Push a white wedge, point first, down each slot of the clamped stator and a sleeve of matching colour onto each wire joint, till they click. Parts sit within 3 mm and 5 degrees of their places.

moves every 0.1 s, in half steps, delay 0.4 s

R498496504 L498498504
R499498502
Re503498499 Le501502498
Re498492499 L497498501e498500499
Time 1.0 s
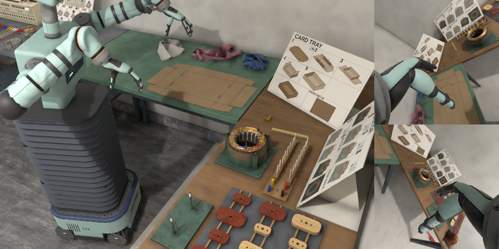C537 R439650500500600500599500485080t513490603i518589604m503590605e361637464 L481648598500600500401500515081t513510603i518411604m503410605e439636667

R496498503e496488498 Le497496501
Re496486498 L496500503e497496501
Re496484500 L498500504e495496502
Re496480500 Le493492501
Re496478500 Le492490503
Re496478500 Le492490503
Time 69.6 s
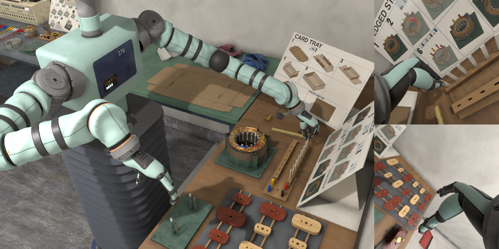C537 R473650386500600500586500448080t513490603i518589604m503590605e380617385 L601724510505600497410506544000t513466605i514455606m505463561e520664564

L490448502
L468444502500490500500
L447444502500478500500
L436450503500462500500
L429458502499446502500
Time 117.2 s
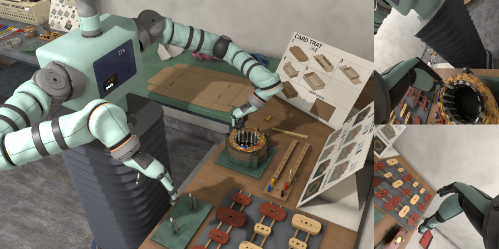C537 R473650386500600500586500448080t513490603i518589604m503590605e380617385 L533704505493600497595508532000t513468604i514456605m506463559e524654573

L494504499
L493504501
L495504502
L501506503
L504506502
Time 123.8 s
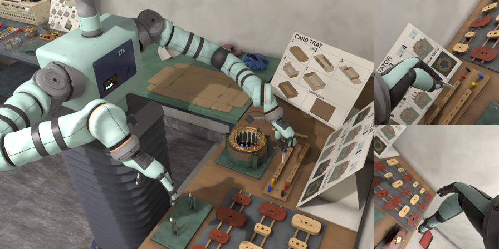C537 R473650386500600500586500448080t513490603i518589604m503590605e380616385 L568703475505600495433507574000t512468605i514456605m506463559e522660562

L447488547501566503500
L447492547501564503500
L445498546501566503500
L445506546499566502500
L449510543499566502500
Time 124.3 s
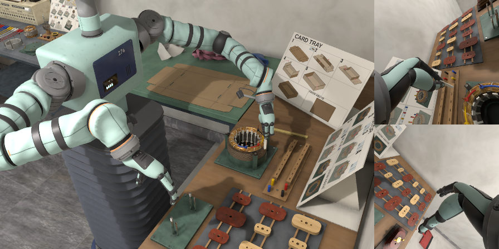C537 R473650386500600500586500448080t513490603i518589604m503590605e380616385 L553698487502600494489506599000t512468605i514456605m506463559e523652579

L457518536501566503500
L466524527501562503500
L480522517501550503500
L489518508502534501500
L495510504502516501500
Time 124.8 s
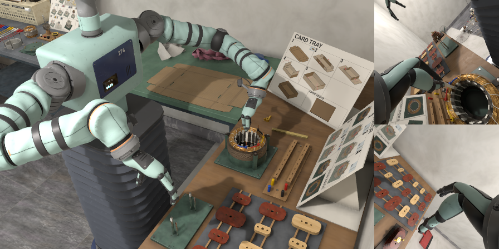C537 R473650386500600500586500448080t513490603i518589604m503590605e380617385 L539699499498600494549506587000t512468605i514456605m506463559e521652586

hold
hold
L497498501
L495498497503500499500
L491496495505498496500
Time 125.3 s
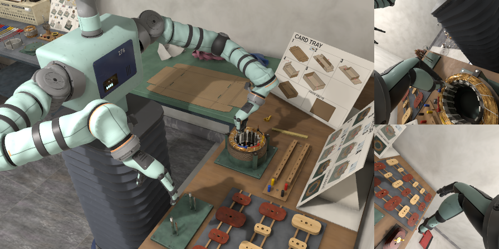C537 R473650386500600500586500448080t513490603i518589604m503590605e380617385 L535704502495600496575507566000t512468605i514456605m506463559e522654581

L489498495
L491500495
L493502496
L492504498
L492504498
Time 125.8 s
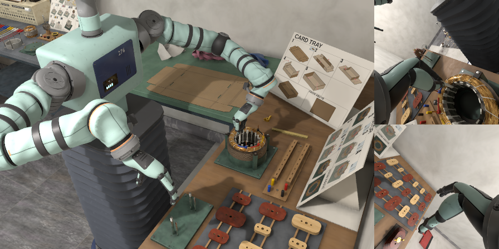C537 R473650386500600500586500448080t513490603i518589604m503590605e380617385 L534704501497600498574504567000t512468605i514456605m506463559e522654580

L495502497
L496504498
L501506503
L502504505
hold
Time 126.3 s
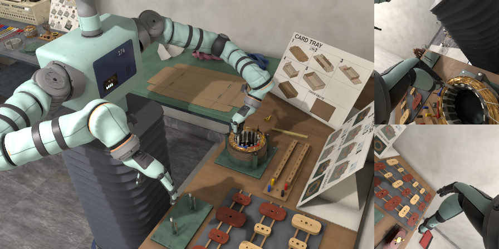C537 R473650386500600500586500448080t513490603i518589604m503590605e380616385 L532706500497600498574504567000t512468605i514456605m506463559e522655580

L499498502
L499498502
hold
L499502502t501498499i500501499
L499514502t500499500i500501500
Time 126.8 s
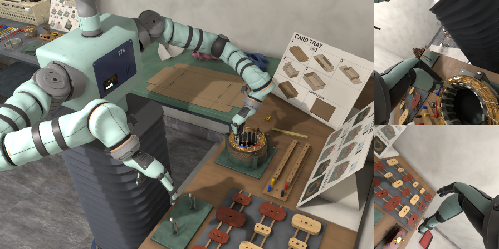C537 R473650386500600500586500448080t513490603i518589604m503590605e380616385 L533707500497600498574504567000t512468605i514456605m506463559e522656579

L499522502t500501500i500499500
L499522502t500502500i500499500
L499516502t500503500i500498500
L499506502t500503500i499495500
Lt500507500i498487500m500500501
L499494502t500505500m500500502
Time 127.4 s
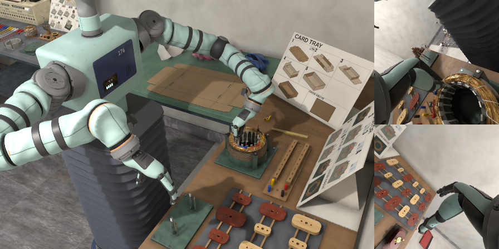C537 R473650386500600500586500448080t513490603i518589604m503590605e380616385 L533711500497600498574504567000t512468605i514455606m506463559e521658579

L499490502t500502500i499493499
L497488501
L497484501m500500501
L499482502
L498480504500494500500
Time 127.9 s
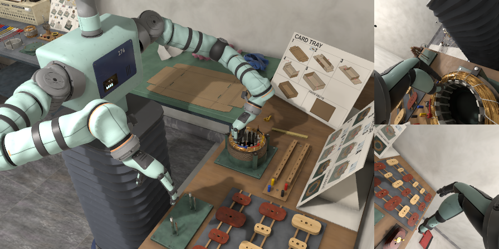C537 R473650386500600500586500448080t513490603i518589604m503590605e380616385 L533713500497600498574504567006t512475605i513449606m506463560e520659578

L496480503500484500500
L495480504502470501500
L495480506502454501500
L495480506500442500500
L494480508500438500500
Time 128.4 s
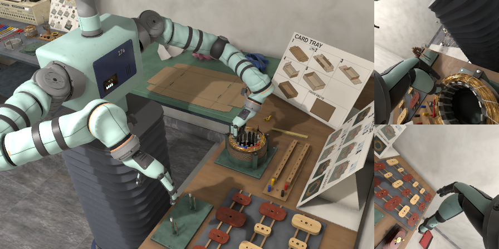C537 R473650386500600500586500448080t513490603i518589604m503590605e380616385 L533709500497600498573504568007t512475605i513447605m506463562e521657579

L492482507500436500500
L491484509500438500500
L491484509500438500500e485494533
L489484508500436500500e485502526
L487486512502436501500e486506520
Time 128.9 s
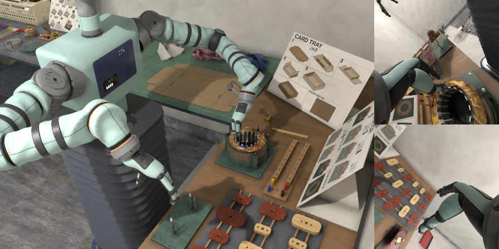C537 R473650386500600500586500448080t513490603i518589604m503590605e380616385 L532704502498600498535502593007t512475605i513447605m506463562e518653591

L487488512502438501500e487516509
L487490512501438498500e487526500
L486492511501436498500
L487496512503436499500
L491504509502438501500
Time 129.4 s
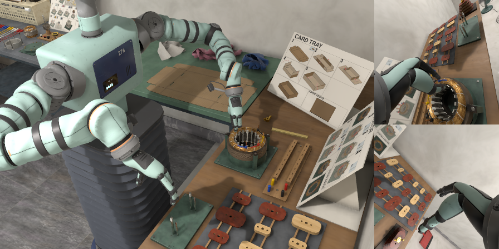C537 R473650386500600500586500448080t513490603i518589604m503590605e380617385 L529700504499600499475501597007t512475605i513447605m506463562e514652600

L493508505502444501500
L495506502503456499500
L497504501501472498500
L499502502501488498500
hold
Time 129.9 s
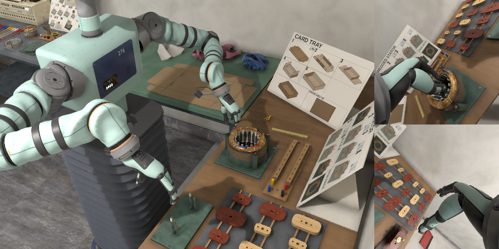C537 R473650386500600500586500448080t513490603i518589604m503590605e380617385 L526700507500600499425500566007t512475605i513447605m506463562e511661597

L498498504502500501500
hold
hold
Lt502499500i500498500
Lt519491498i500487501m499501508
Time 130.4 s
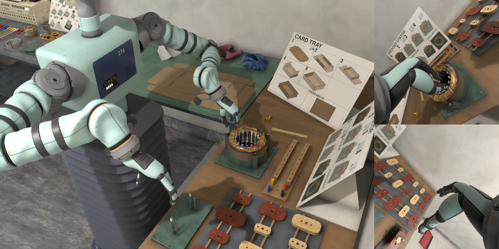C537 R473650386500600500586500448080t513490603i518589604m503590605e380617385 L526701507501600499412501547007t512475605i513447605m506463562e510666592

Lt537476489i501462496m498485533
Lt540462476i504444484m496444542
Lt524453465i506450478m497416520
Lt500457465i507471482m500422492
Lt493473477i507488490
Lt493489490i504497497m502485488
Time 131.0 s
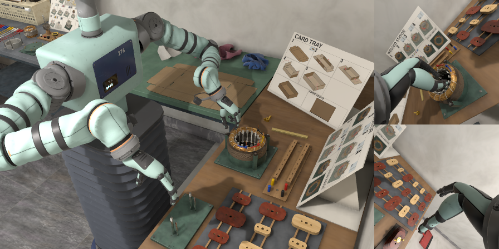C537 R473650386500600500586500448080t513490603i518589604m503590605e380617385 L526701507500600500412500547006t530467603i513433606m505464573e510666592

Lt497500502i503504504m501511508
Lt494508511i502514511m500558517
Lt487514515i502518513m501588490
Lt480516512i501520512m501575458
Lt483512506i501513507m501538450
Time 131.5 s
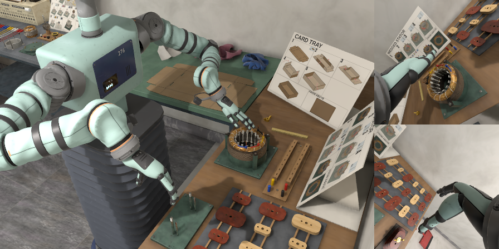C537 R473650386500600500586500448080t513490603i518589604m503590605e380617385 L526701507500600500412500547024t551415563i522383585m503374588e510666592

Lt489505501
Lt496503501
Lt500503501m500500496
L499496502t500503501
L499494502t500502500
